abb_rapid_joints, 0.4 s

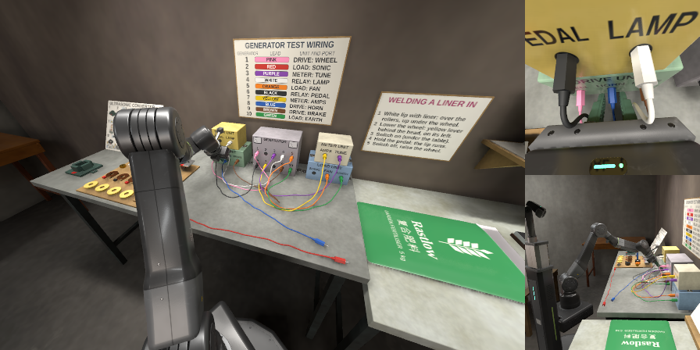R joints 29 43 68 -30 39 49, 616 -454 49, 31 -53 -79, -87 -50 0, 26. Torso joints 240. Base. Head -42 34. Camera -103 -61 500, 61 -55 -57, -67 -74 0
MoveAbsJ [29.0,43.0,67.6,-29.9,39.4,49.4], vmax, fine, tool0;
g_MoveTo 25.6;
Set_torso [240.4];
Set_base [0.0,0.0,0.0];
Set_head [-42.3,34.5];

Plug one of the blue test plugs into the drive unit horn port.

MoveAbsJ [27.4,37.9,69.6,-29.1,42.9,49.1], vmax, fine, tool0;
Set_base [0.1,-0.1,0.0];
